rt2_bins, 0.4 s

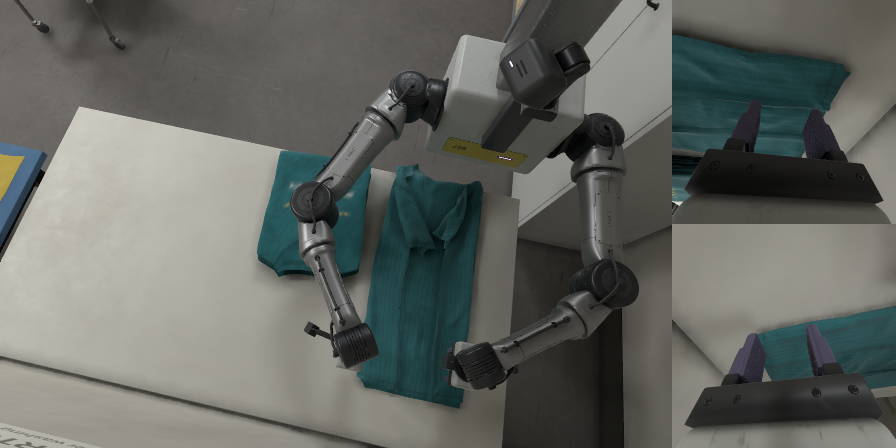R 662 -224 91, -1 0 -100, -100 -4 1, 53. L 638 27 92, -1 0 -100, 100 3 -1, 54. Base. Camera 733 -280 1138, -33 -5 -94, -25 97 3

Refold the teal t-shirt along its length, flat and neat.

0 161 169 115 128 128 128 112 169 150 114 127 129 128 117 128 128 128
